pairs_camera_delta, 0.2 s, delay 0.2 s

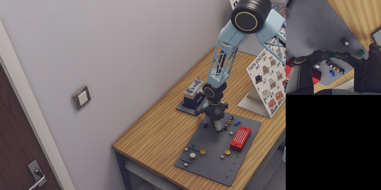R 360 158 1886, 13 70 70, -19 -68 71, 7, tips 0 -19 158, 30 113 167, 0 12 160, -30 112 167. Camera 1424, -14 -75 -65

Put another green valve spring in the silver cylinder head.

position x=-20 y=-82 z=-46 rotation rx=-1.1 ry=-4.3 rz=-4.1 grip=-7 thumb thumb_x=+0 thumb_y=+2 thumb_z=-1 index index_x=+0 index_y=+0 index_z=+0 middle middle_x=+0 middle_y=-5 middle_z=-2 ring ring_x=+0 ring_y=-7 ring_z=+4
